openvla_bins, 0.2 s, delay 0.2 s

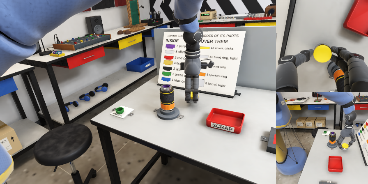R 245 13 874, 10 90 42, -28 43 -86, 50, tips 0 -37 176, 15 36 178, -15 35 178. Camera 468, -12 -90 -43

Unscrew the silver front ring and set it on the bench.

128 132 130 128 128 128 58 128 128 128 128 128 128 128 128 128
